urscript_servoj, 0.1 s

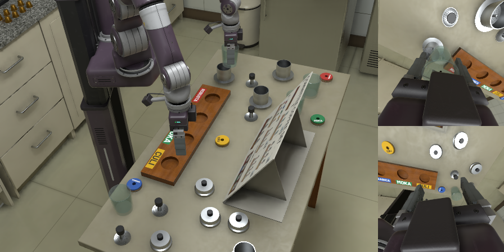R joints 60 19 14 110 0 37 -60, 239 -500 247, 0 0 -100, 0 -100 0, 94. L joints -17 27 28 106 -1 19 19, 386 88 137, 0 1 -100, 0 -100 -1, 71. Torso joints 828. Base. Camera 372 -1419 1137, -9 73 -67, 100 6 -7
servoj([1.0485, 0.3283, 0.2426, 1.9203, -0.0020, 0.6512, -1.0471]) # right
rq_move(0) # right
servoj([-0.3028, 0.4681, 0.4894, 1.8571, -0.0227, 0.3326, 0.3251]) # left
rq_move(63) # left
set_torso([0.828])
set_base([0.000, 0.000, 0.0000])

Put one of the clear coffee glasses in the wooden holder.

servoj([1.0493, 0.3288, 0.2425, 1.9199, -0.0005, 0.6516, -1.0490]) # right
servoj([-0.4490, 0.4740, 0.4931, 1.8526, 0.0111, 0.3291, 0.4382]) # left
rq_move(98) # left
